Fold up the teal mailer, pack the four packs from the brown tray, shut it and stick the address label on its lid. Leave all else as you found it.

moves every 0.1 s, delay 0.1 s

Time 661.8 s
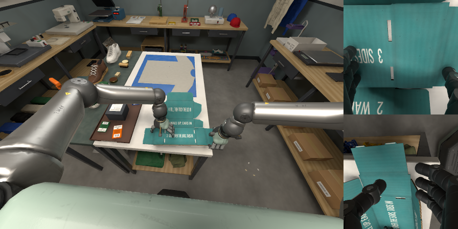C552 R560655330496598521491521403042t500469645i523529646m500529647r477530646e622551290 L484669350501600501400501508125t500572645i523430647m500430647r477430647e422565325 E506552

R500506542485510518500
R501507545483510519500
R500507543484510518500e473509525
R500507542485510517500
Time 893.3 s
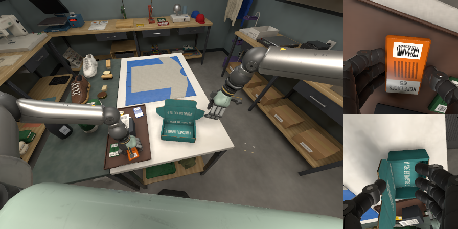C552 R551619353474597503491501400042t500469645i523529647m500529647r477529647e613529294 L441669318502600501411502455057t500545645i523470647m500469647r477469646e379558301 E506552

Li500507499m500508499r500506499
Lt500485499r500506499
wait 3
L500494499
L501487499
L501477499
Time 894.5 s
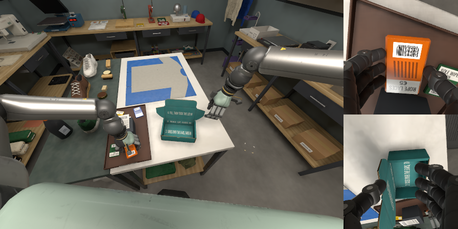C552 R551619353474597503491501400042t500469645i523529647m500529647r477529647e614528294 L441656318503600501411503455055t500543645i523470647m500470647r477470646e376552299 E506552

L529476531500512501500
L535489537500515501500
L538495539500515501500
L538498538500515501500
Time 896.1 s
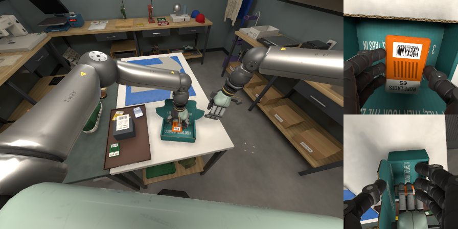C552 R550619352474597503491501400042t500469645i523529647m500529647r477529647e613528294 L509650351501600500401501510055t500543645i523470647m500470647r477470646e447546328 E506552

L497532499e504526498
L498524499e505519498
L500516499
L500508499
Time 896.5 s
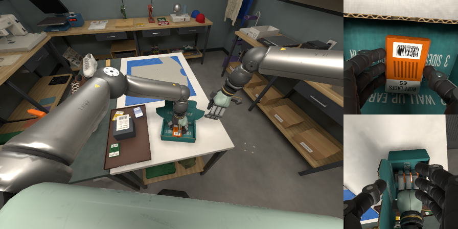C552 R550619352474597503491501400042t500469645i523529647m500529647r477529647e614528293 L510665352501600500400501510055t500543645i523470647m500470647r477470646e450557327 E506552

hold
hold
hold
hold
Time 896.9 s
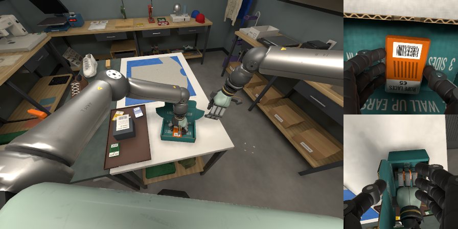C552 R550619352474597503491501400042t500469645i523529647m500529647r477529647e613528293 L510667352501600501400501510055t500543645i523470647m500470647r477470646e450558327 E506552

hold
L498499498
L497499498
L497498499
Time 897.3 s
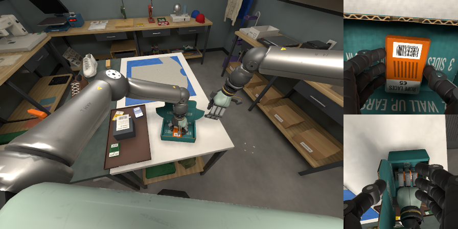C552 R550619352474597503491501400042t500469645i523529647m500529647r477529647e613528293 L509667352501600501400501510055t500543645i523470647m500470647r477470646e450558327 E506552

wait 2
Lt500487499i500506499m500507499
Lt500494500i500503500m500503500r500503500
Lt500501500i500499500m500499500r500499500
hold
Lt500501500i500499500m500499500r500499500
Li500499500m500499500r500499500
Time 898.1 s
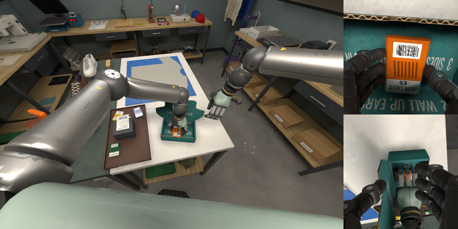C552 R550619352474597503491501400042t500469645i523529647m500529647r477529647e613528293 L509667352501600501400501510058t500545645i523469647m500469647r477469647e449558327 E506552

Lt500502500i500498500m500498500r500498500
Lt500506500i500494500m500494500r500494500
Lt500507500i500489500m500489500r500489500
Lt500504500i500489500m500489500r500489500
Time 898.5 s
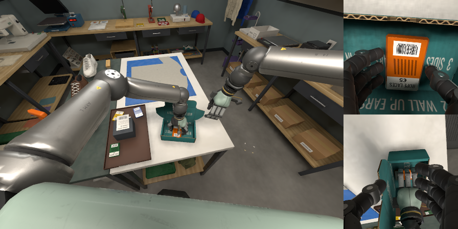C552 R550619352474597503491501400042t500469645i523529647m500529647r477529647e613528293 L509667352501600501400501510062t500546645i523467647m500467647r477467647e449558327 E506552

Lt500501500
Lt500498500
hold
Lt500497500
L499498499t500497500
L499490499
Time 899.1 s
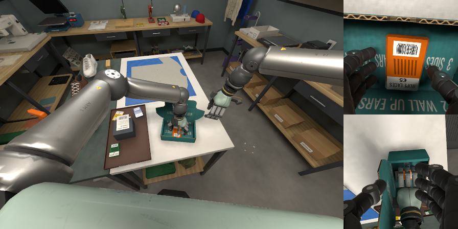C552 R550619352474597503491501400042t500469645i523529647m500529647r477529647e613528293 L509667352501600501400501510075t500549645i523456647m500456647r477456647e449558327 E506552

L498480499
L498471499
L497464499
L488461499500499500500
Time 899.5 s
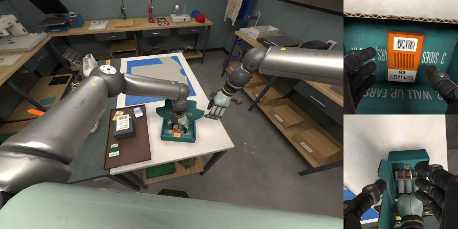C552 R550619352474597503491501400042t500469645i523529647m500529647r477529647e613528293 L509660352501600501400501510073t500547645i523456647m500456647r477456647e447554327 E506552

L474464499499498500500e473476501
L461476498499496500500e464482499
L451488499500495500500e455491497
L447497499500495500500e454498494
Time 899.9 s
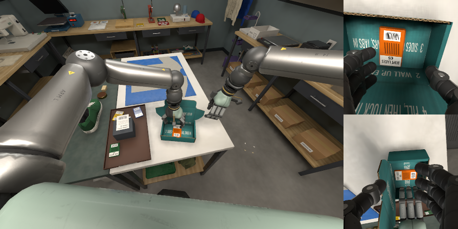C552 R550619352474596503491501400042t500469645i523529647m500529647r477529647e613528294 L499645352501600501400501507073t500547645i523456647m500456647r477456647e435544328 E506552

L447499499499495500500e455497492
L448499502499494500500
L449498508500494500500
L450500514500493500500
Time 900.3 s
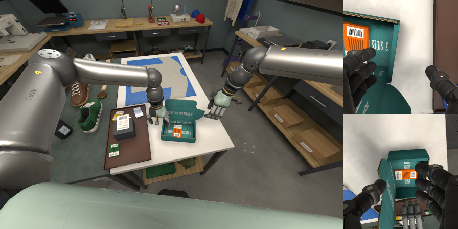C552 R551619352474597503491501400042t500469645i523529647m500529647r477529647e614528293 L480645352502600500400502500073t500547645i523456647m500456647r477456647e416542324 E506552

L453499520500493500500
L455500524500492500500e483499492
L456500528500492500500e488499494
L462499532500492500500e495501498
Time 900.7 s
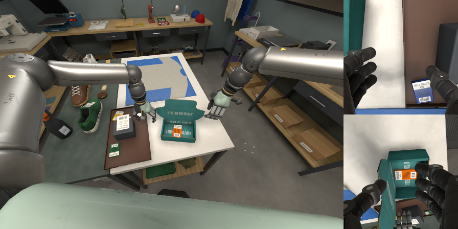C552 R551619353474597503491501400042t500469645i523529647m500529647r477529647e614529294 L457645360502600500401502488073t500547645i523456647m500456647r477456647e403543319 E506552

L465499536500491500500e503503502
L471500540500490500500e513504507
L475500544500489500500e525508512
L479500544501490500500e532510514
